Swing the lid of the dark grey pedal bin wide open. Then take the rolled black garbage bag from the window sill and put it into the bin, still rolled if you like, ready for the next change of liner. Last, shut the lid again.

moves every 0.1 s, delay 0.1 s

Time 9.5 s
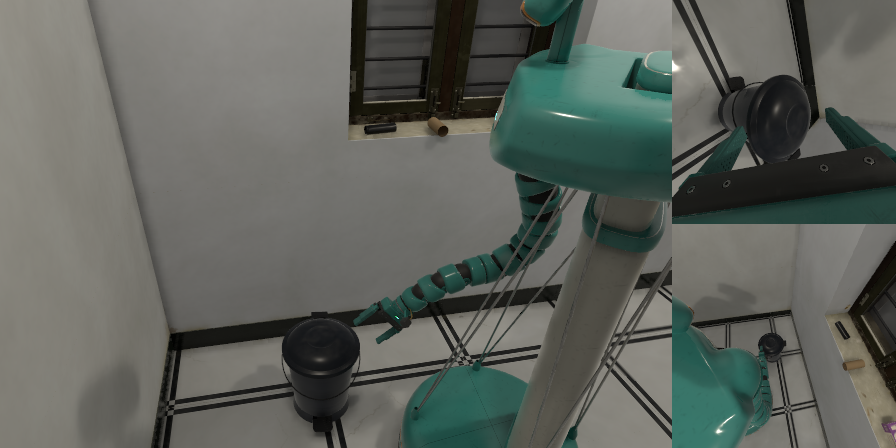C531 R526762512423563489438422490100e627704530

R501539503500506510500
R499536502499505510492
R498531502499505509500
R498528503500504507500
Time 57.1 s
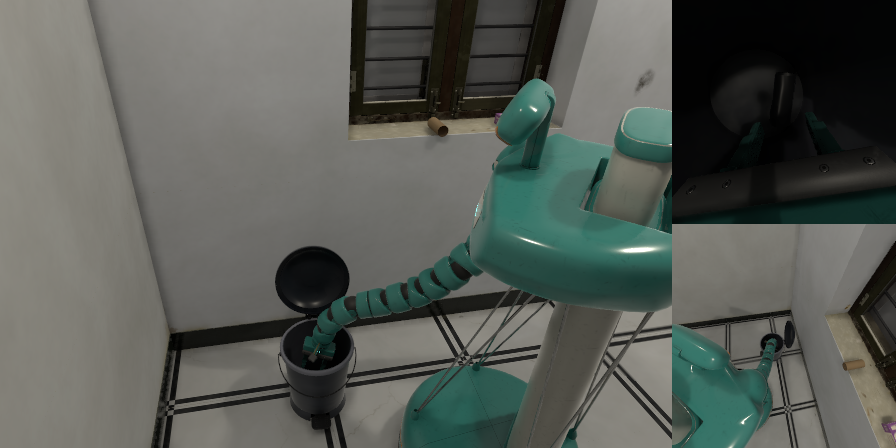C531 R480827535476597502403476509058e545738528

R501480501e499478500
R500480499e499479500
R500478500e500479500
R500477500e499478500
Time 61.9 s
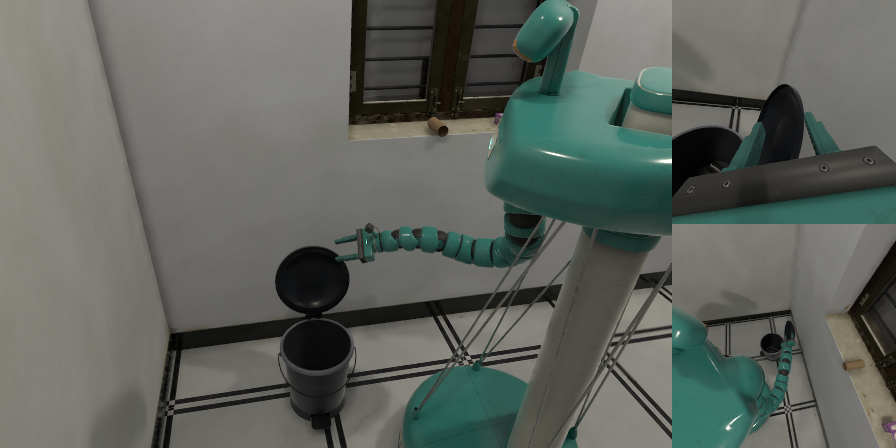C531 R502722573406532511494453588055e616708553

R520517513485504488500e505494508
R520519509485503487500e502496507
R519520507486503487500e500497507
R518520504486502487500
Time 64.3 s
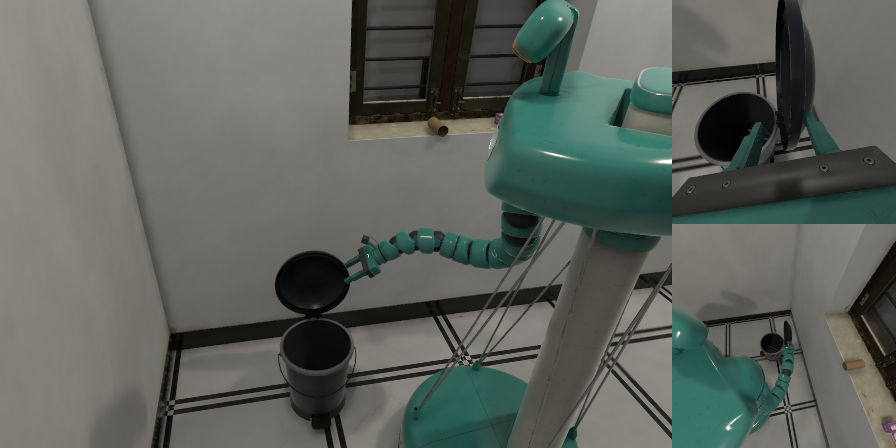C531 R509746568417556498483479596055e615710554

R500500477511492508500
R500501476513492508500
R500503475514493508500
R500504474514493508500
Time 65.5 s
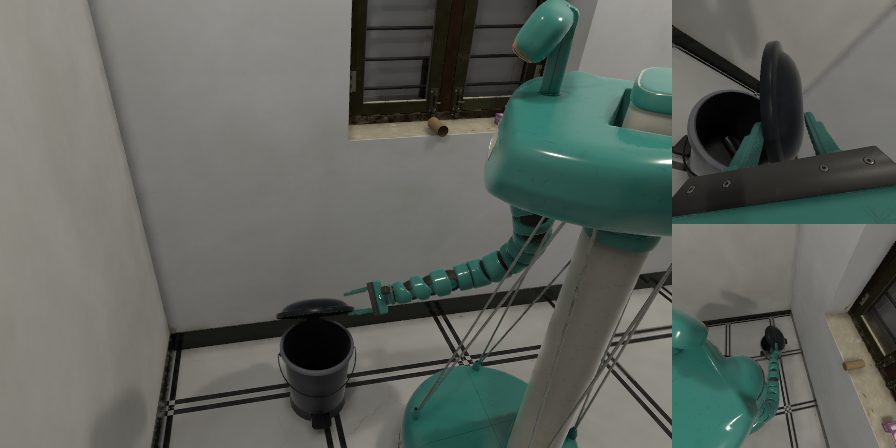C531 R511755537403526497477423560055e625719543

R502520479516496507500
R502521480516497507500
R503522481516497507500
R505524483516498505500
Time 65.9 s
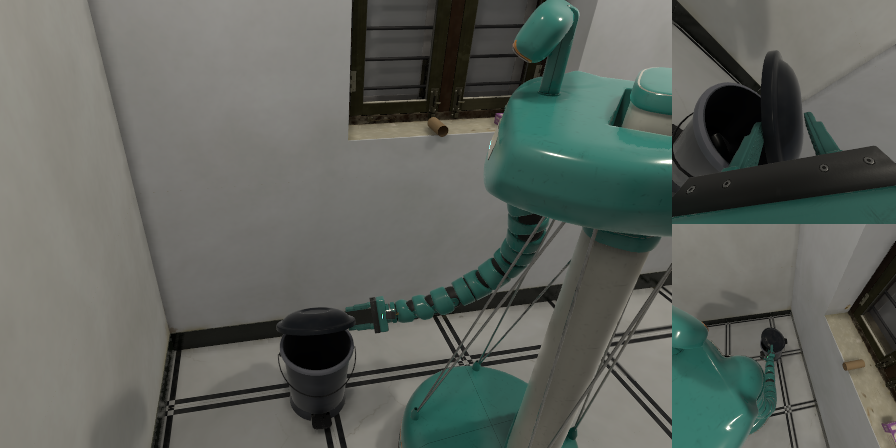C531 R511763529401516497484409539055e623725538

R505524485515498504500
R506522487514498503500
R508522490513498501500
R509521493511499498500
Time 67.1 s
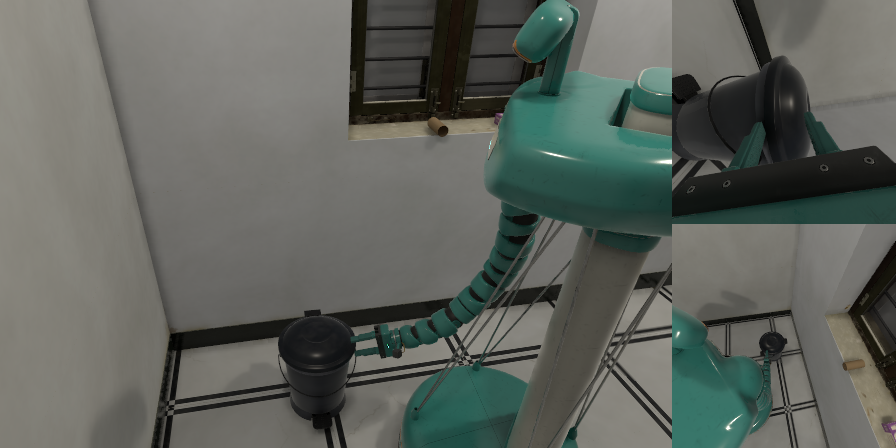C531 R516786521403524497476403500055e618730528

R509511498501500498509
R519503495500500498500
R526492492500500497540
R525482493500500496500
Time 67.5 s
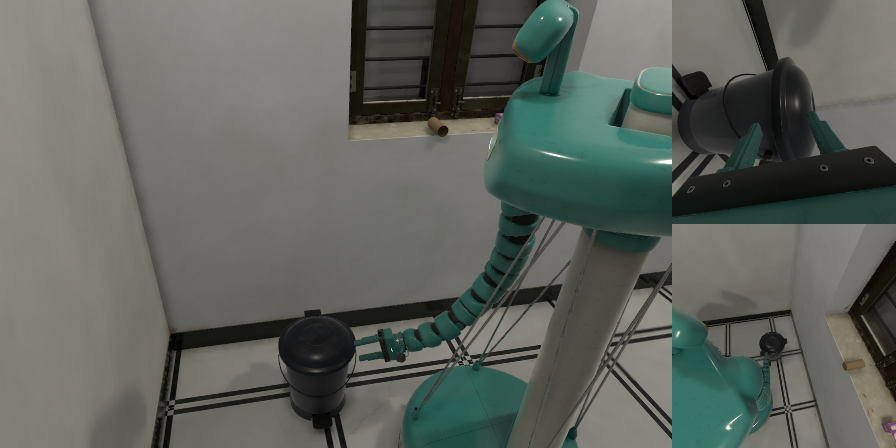C531 R522789519404527497473404499074e619731526

R516474494500500495500
R512472495500499494515
R511475495500499495500
R508480495500500496500
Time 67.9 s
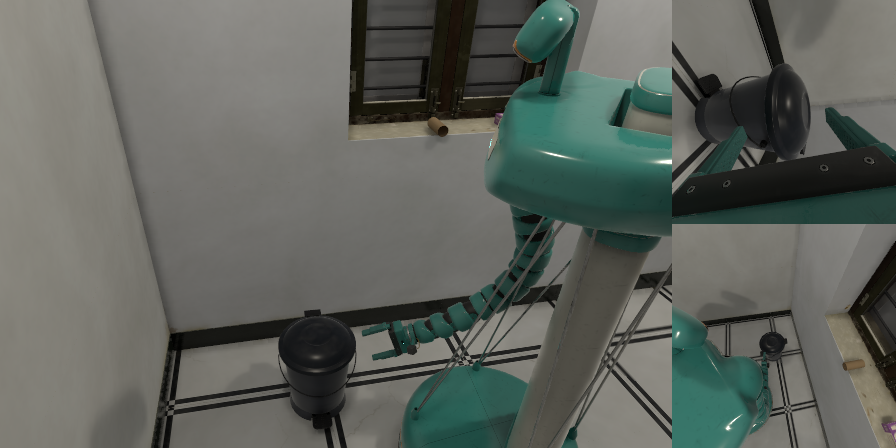C531 R529779517406535497465406499110e634727525

R505489497
hold
R500500500500499500500
hold
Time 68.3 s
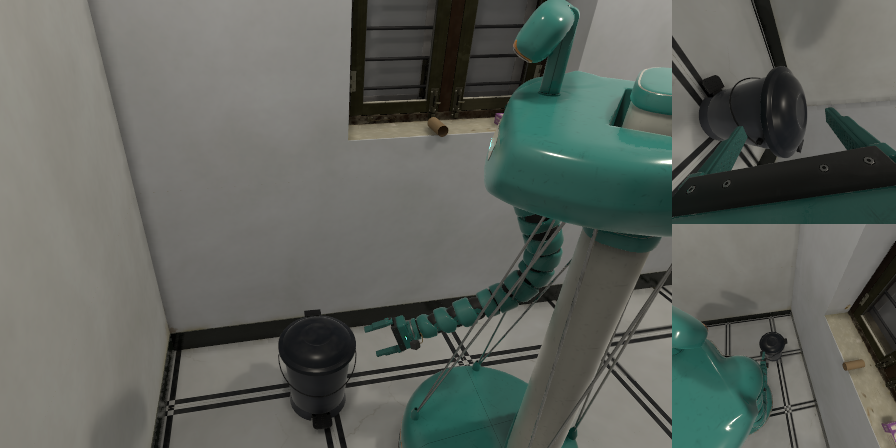C531 R531775516407537497463407499110e639724521

hold
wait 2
R499500499
hold
hold
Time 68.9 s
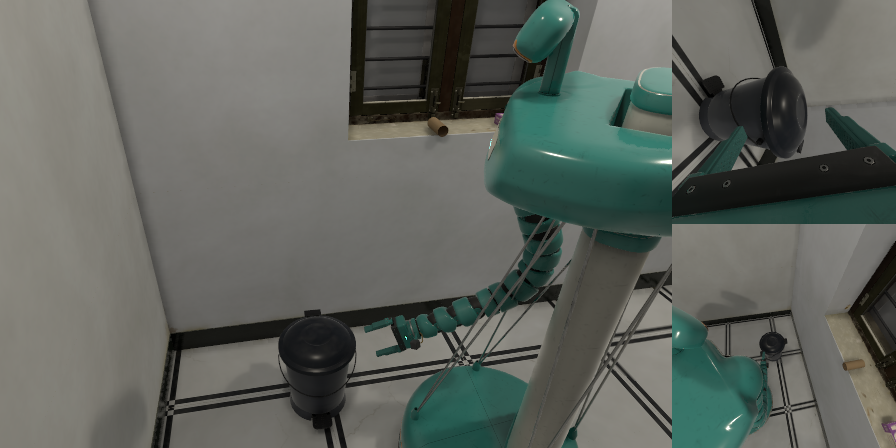C531 R531775516407537497463407499110e639724522

R500500500
hold
hold
hold
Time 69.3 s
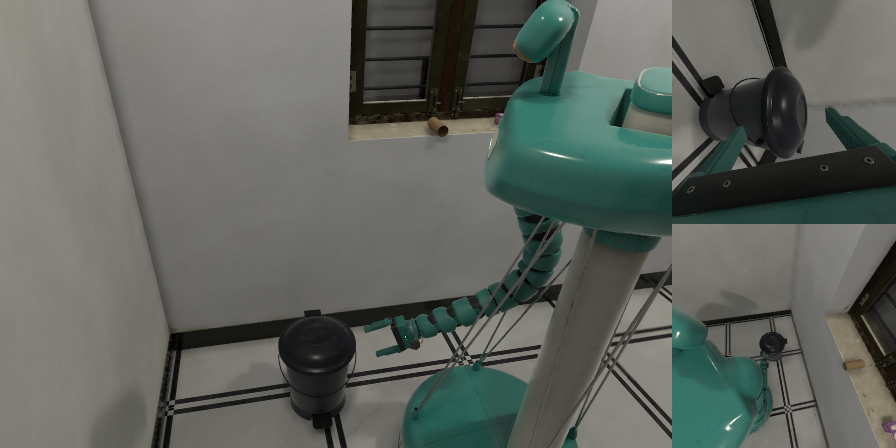C531 R531775516407537497463407499110e639724522

hold
hold
hold
hold
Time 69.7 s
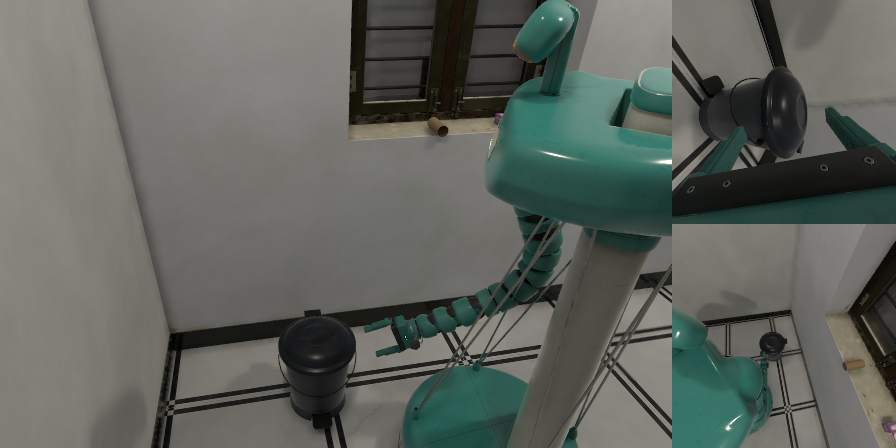C531 R531775516407537497463407499110e639724522

done
